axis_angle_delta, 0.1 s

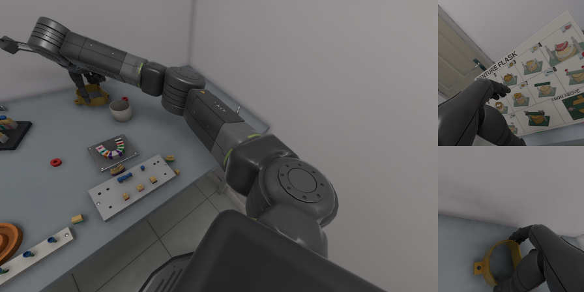R 740 -323 797, 0 0 -100, 69 -73 0, 84, tips 15 -2 125, 24 97 126, 7 97 125, -10 40 61, -21 40 55. L 399 362 969, 34 0 -94, -94 0 -34, 96, tips 15 12 123, 21 -106 124, 4 -106 125, -13 -107 122, -28 -104 102. Base. Head -60 43. Camera 155 -71 1202, 19 -63 -75, -84 -50 21

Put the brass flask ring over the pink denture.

right position: 0.0 0.0 2.7; rotation: -0.55 -0.83 0.09 0.1; gripper: 6.9; thumb: 0.2 4.6 -0.5; index: -0.1 -2.3 0.1; middle: -0.1 -2.4 -0.2; ring: 0.0 0.0 -0.2; little: 0.0 0.0 -0.1
left position: 0.0 0.0 0.0
base: 0.0 0.0 0.0
